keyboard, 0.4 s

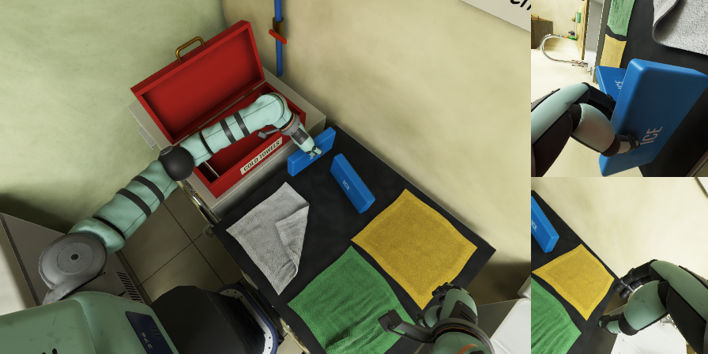R 247 529 1, 0 100 0, 75 0 66, 38, tips 13 14 104, 18 65 105, 4 65 105. L 96 730 448, 40 87 30, -61 0 79, 25, tips 13 -18 105, 18 -55 106, 3 -55 105. Base. Camera 1693, -6 90 43, 100 7 0

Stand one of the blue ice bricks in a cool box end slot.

L> a23 r70 s2 q6 x15
